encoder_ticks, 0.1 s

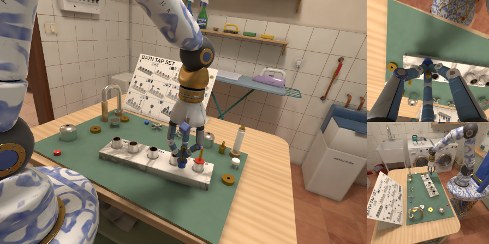R joints 3 12 -29 122 7 48 -114, 375 -178 133, 0 -1 -100, 20 98 -1, 4, tips 0 -10 146, 9 5 147, -9 5 146. Torso joints 539. Base. Camera -48 -334 440, 84 33 -44, 42 -90 13
2077,2182,1717,3433,2125,2593,752,4,0,-10,146,9,5,147,-9,5,146,539,0,0,2048

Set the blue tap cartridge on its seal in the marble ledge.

2007,2154,1758,3424,2106,2626,835,0,0,-1,141,-5,-3,138,4,-2,138,539,0,0,2048
